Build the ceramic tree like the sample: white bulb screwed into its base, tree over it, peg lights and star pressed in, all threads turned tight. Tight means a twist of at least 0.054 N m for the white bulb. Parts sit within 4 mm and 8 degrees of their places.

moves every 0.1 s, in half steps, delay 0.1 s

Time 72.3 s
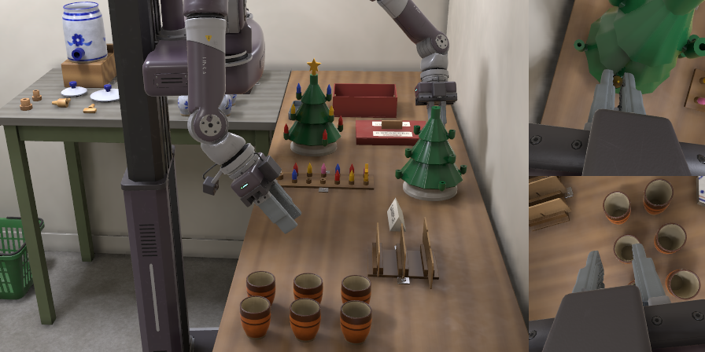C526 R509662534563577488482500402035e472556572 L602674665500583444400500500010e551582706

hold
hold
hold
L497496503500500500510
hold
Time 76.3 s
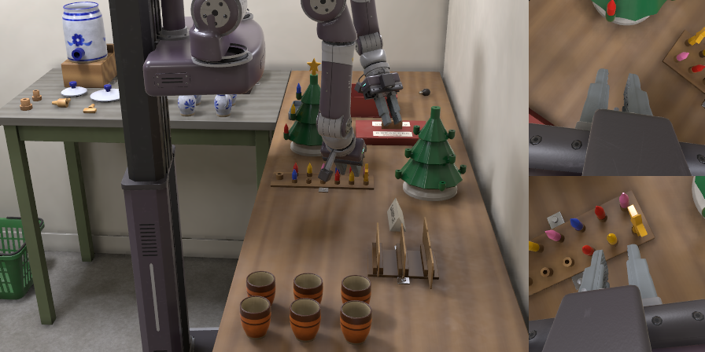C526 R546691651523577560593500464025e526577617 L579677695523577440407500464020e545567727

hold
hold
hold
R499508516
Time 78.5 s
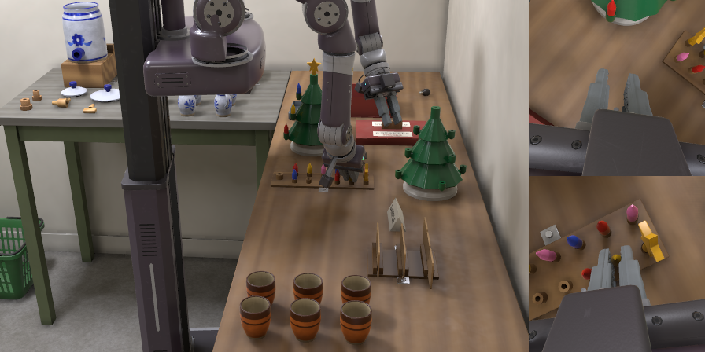C526 R547697659524577559593500463011e527581624 L579677695523577440407500464020e545567727

R517426494501522499500
R535422490501530499500
R551426486500534500500
R566434481500534500500
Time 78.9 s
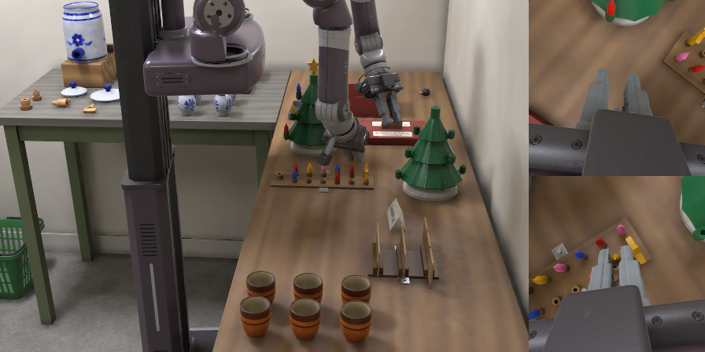C526 R552684658533577555587499450011e524570625 L579677695523577440407500464020e545567727

R575442478500536500500
R579454477501536499500
R578466476501536499500
R571478477500536500500
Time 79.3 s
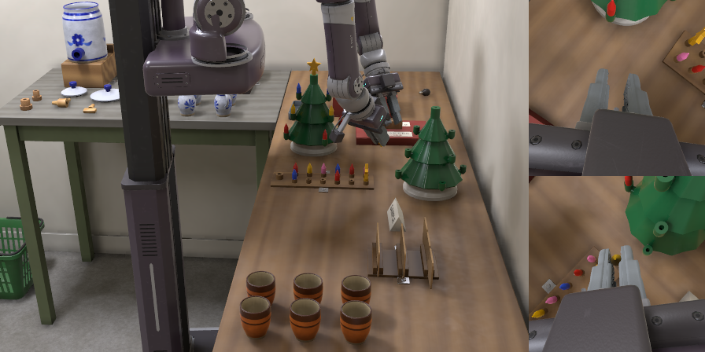C526 R569671653547577544569500427011e523560626 L579677695523577440407500464020e545567727

R559490480500534500500
R538502487500524500500
R520510491499514499500
R507510496499508499500
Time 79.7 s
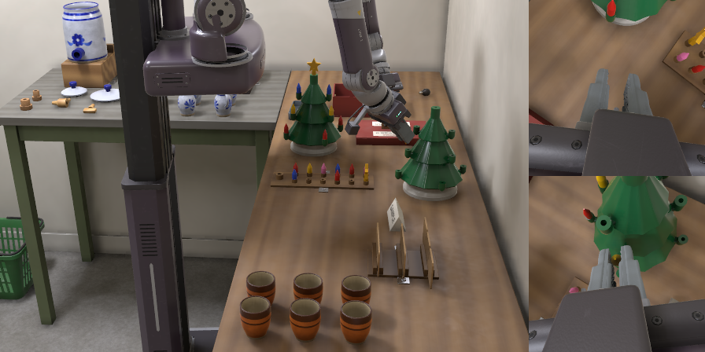C526 R580670649554577534553500415011e524560627 L579677695523577440407500464020e545567727

hold
hold
hold
R496504504
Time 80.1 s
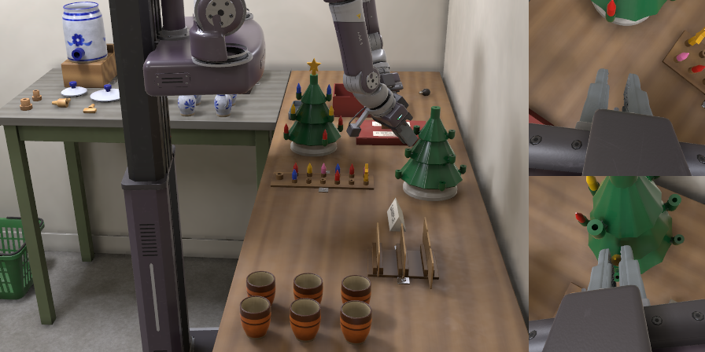C526 R581671649556577532550500414011e525562628 L579677695523577440407500464020e545567727

R494512506501498499500
R494512506
R496510501
hold
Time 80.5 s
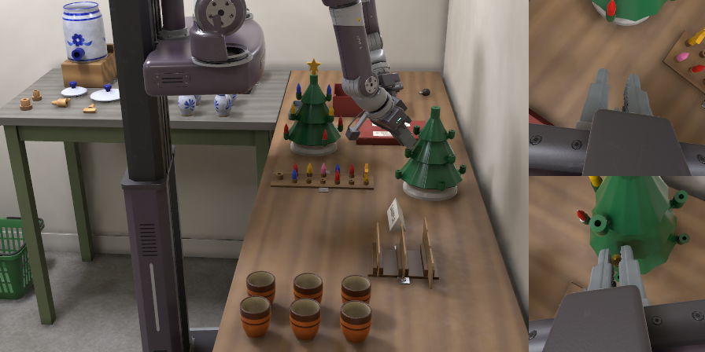C526 R581674650556576533551500414011e525564628 L579677695523577440407500464020e545567727

hold
hold
R497504500
R499508499
R500512500
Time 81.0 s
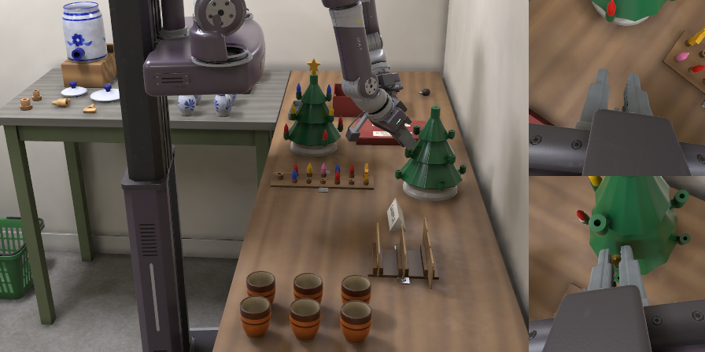C526 R581674650556576533551500414011e525564628 L579677695523577440407500464020e545567727

R499514501
R499512501
R499512501
hold
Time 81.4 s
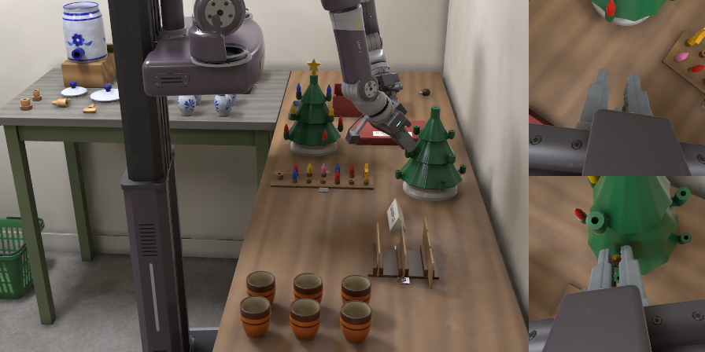C526 R581676650556576533551500414011e526566628 L579677695523577440407500464020e545567727

R499506501
R497502500
R497496500
hold
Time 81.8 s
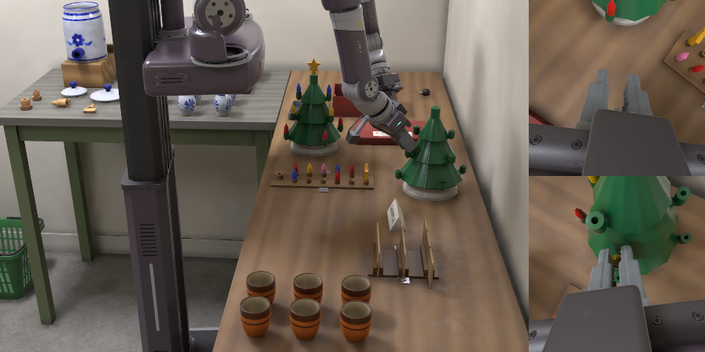C526 R581676650556576533551500414011e526566628 L580677695523577440407500464020e545567727

hold
R497496500500500500500
hold
hold
R497496500500500500510
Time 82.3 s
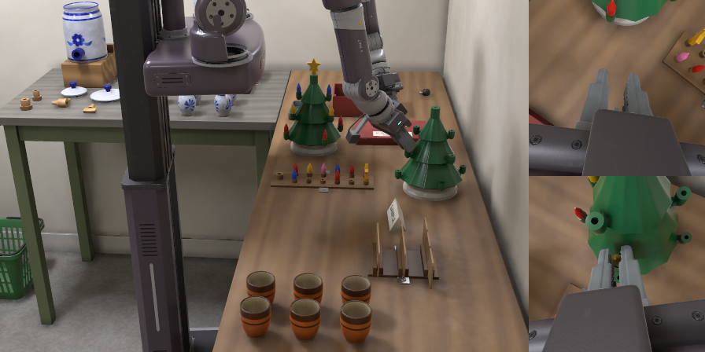C526 R581676650555577533551500414011e526565628 L579677695523577440407500464020e545567727

R497496500500500500509
R496496499
hold
R497496497
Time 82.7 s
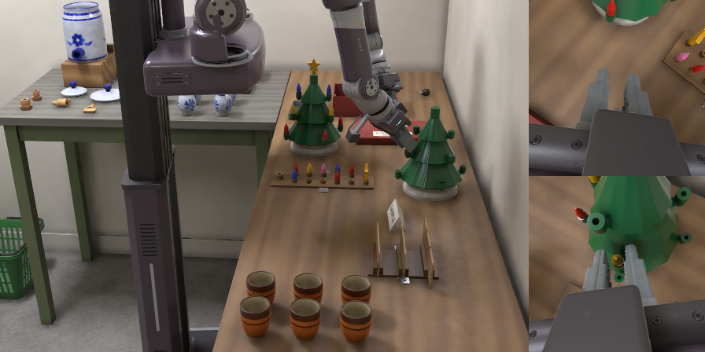C526 R581675650555577533551500414020e526565628 L579677695523577440407500464020e545567727

R487480493
R477462489
R474454486500494500500
R480454486500486500520 L496498499
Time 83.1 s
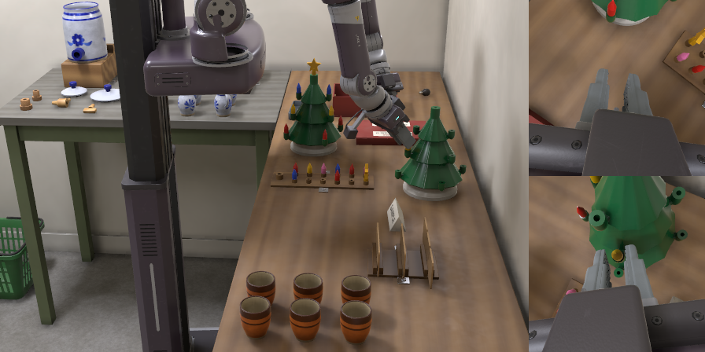C526 R578671649555577533551500414020e524561627 L580677695523577440407500464020e545567727

R490452487500476500500
R500452489499466501500
R510452490499462501500
R517456491499460501500
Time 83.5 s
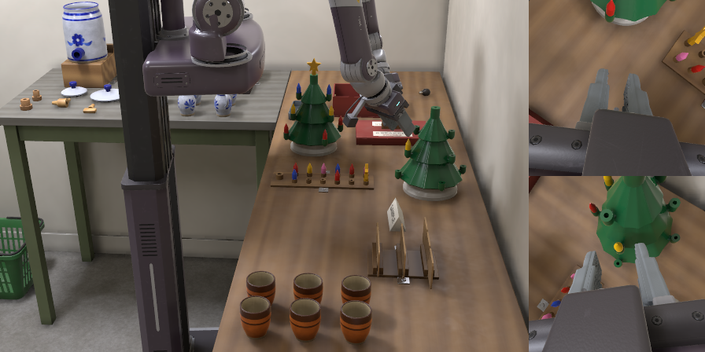C526 R576660646547577542567500426040e524550621 L579677695523577440407500464020e545567727

R524458493499460501500
R528462494497460500500
R533464496499462499500
R534468497500462500500
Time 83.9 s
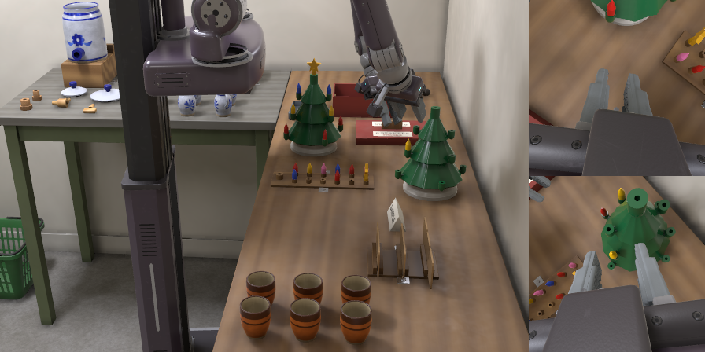C526 R582652645533578553585499448040e531545616 L579677695523577440407500464020e545567727

R534472497499462501500
R534474497497460500500
R533478498497460500500
R528482500497462500500
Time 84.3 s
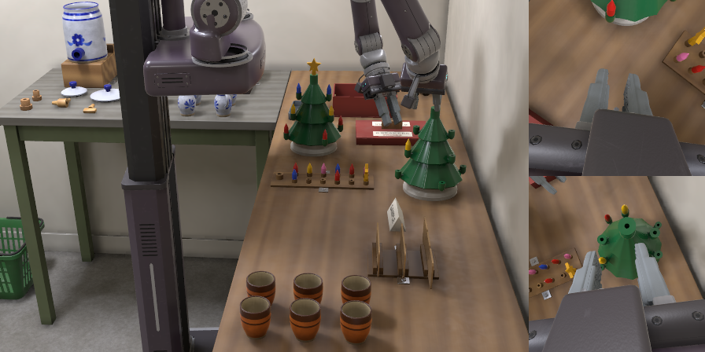C526 R589646644516579560597500474040e538547614 L579677695523577440407500464020e545567727

R524488501499462499500
R520490503499462499500
R516494504499464499500
R511498506499470499500
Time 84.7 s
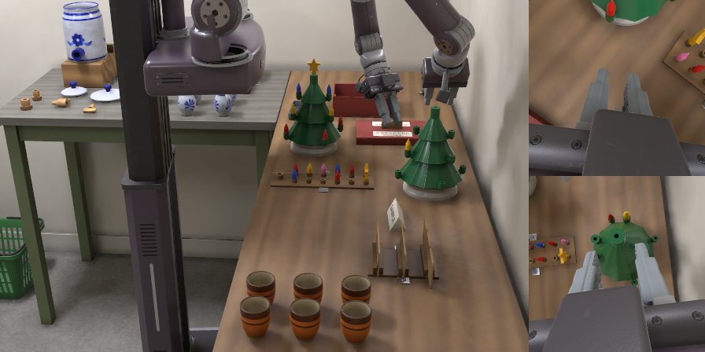C526 R595644644499580560600500502040e543553615 L579677695523577440407500464020e545567727

R506506508500482500500
R501512510500492500500
R499508507
R497502503
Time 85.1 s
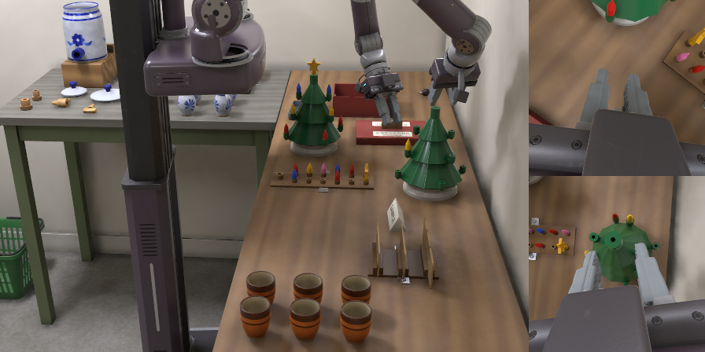C526 R596646645492580560599500514040e546558616 L579677695523577440407500464020e545567727

hold
hold
R493512507
R489526514
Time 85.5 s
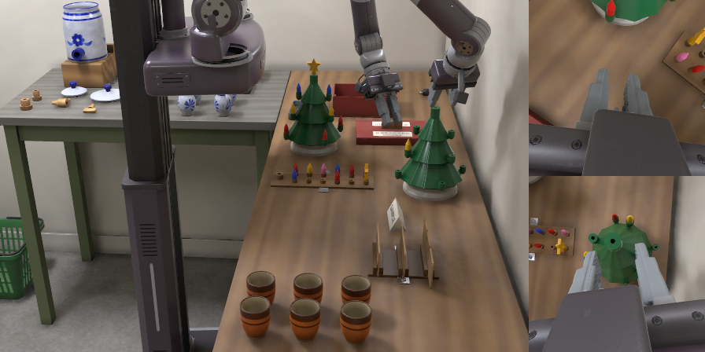C526 R596646645492580560599500514040e546558616 L579677695523577440407500464020e545567727

R487536521
R490536524
R494528520
R496518513
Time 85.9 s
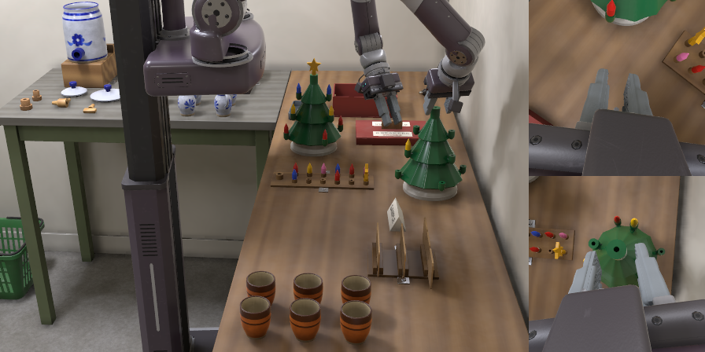C526 R594654650492580560599500514040e547562618 L579677695523577440407500464020e545567727

R497508506
hold
hold
R497498500500500500460
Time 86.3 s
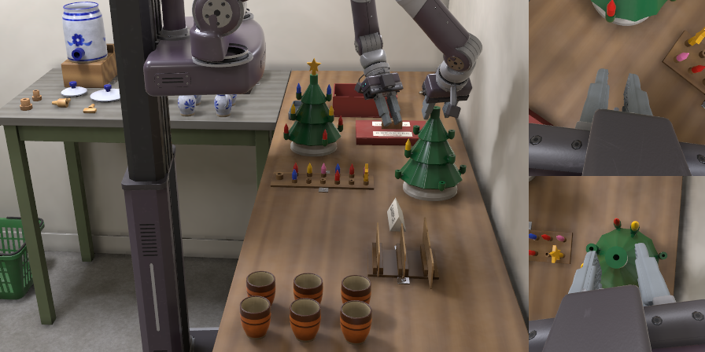C526 R594656651492580560599500514040e547563619 L579677695523577440407500464020e545567727

hold
hold
hold
hold
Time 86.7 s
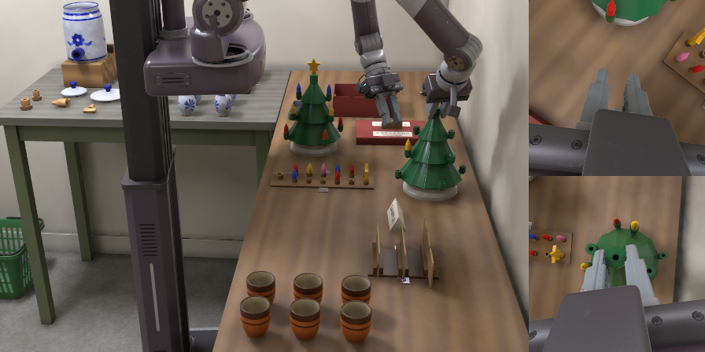C526 R594656651492580560599500514022e547563619 L579677695523577440407500464020e545567727

hold
hold
hold
R494498500
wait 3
R497494500
R497492500
R497490500500508500500
R497490500500516500500
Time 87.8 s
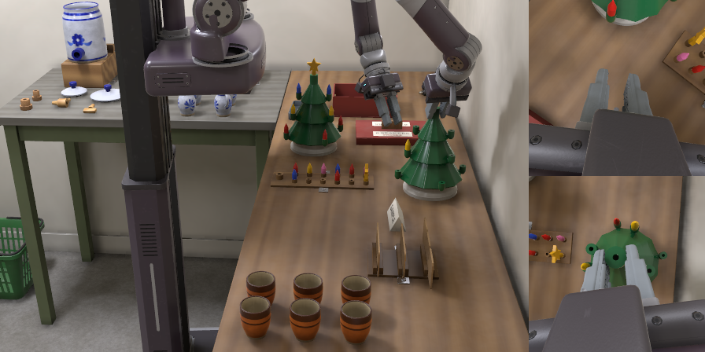C526 R594656651492580560599500514022e547563619 L579677695523577440407500464020e545567727

R496492499500524500500
R496492499501530501500
R496494499501534501500
R497494497501534501500
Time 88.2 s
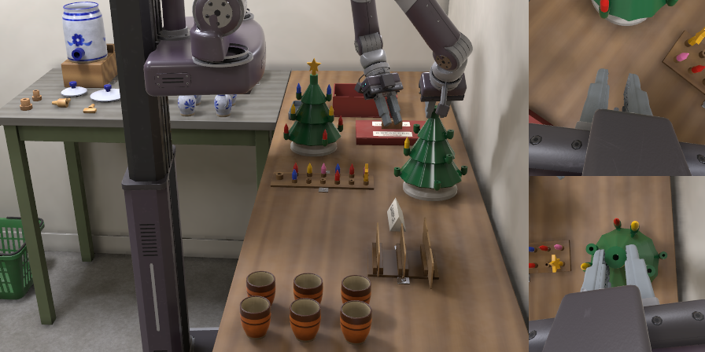C526 R594655651502580560600499497022e545558619 L579677695523577440407500464020e545567727

R496494499501534501500
R496494499501534501500
R496494499500534500500
R494492497500534500500
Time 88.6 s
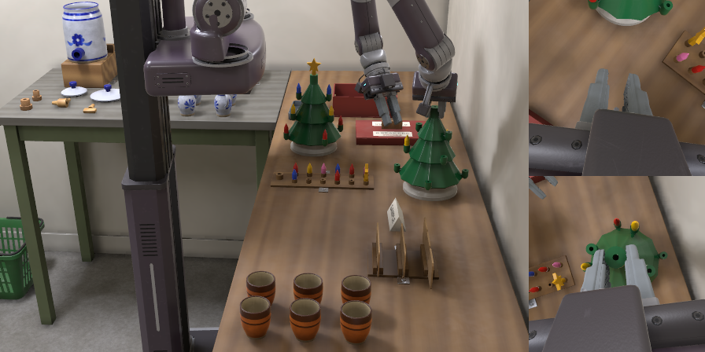C526 R594655651520580557595499468022e540553620 L579677695523577440407500464020e545567727

R493492499501534501500
R494494500501534501500
R494494500501534501500
R496494499501536501500
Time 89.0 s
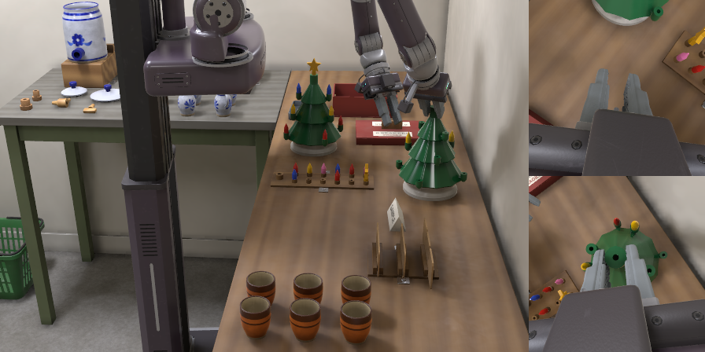C526 R594655651534580550583499445022e536550623 L579677695523577440407500464020e545567727

R494494500501534501500
R494496500501534501500
R494496500501534501500
R494494500501534501500
